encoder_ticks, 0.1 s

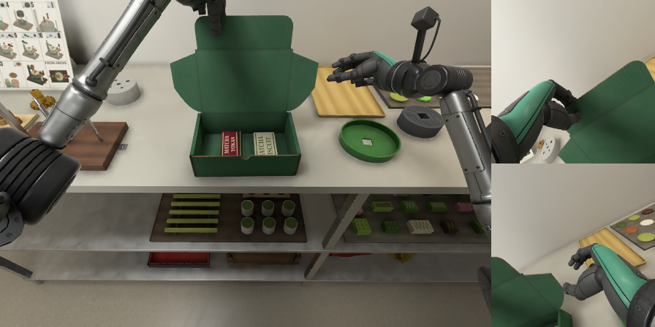R joints 37 31 -9 93 51 -51 60, 672 -217 1030, 41 80 -44, 89 -46 0, 36, tips 15 21 125, 24 72 125, 6 72 125, -10 40 66, -21 39 60. L joints 73 14 -41 84 15 -75 37, 699 60 1124, 44 -3 -90, -90 4 -44, 3, tips 15 -35 125, 24 -55 126, 6 -52 124, -10 -40 62, -21 -40 56. Torso joints 252. Base. Head 0 41. Camera 134 0 1303, 67 0 -74, 0 -100 0
2473,2397,1949,3106,2623,1471,2726,36,15,21,125,24,72,125,6,72,125,-10,40,66,-21,39,60,2879,2212,1579,3001,2222,1192,2474,3,15,-35,125,24,-55,126,6,-52,124,-10,-40,62,-21,-40,56,252,0,0,2048,2047,2519

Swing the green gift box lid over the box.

2474,2398,1949,3106,2623,1470,2726,36,14,21,125,24,72,125,6,72,125,-10,40,66,-22,39,59,2843,2253,1568,3122,2203,1153,2515,0,16,-48,121,23,-48,124,6,-50,124,-10,-40,59,-21,-40,55,252,0,0,2048,2048,2519
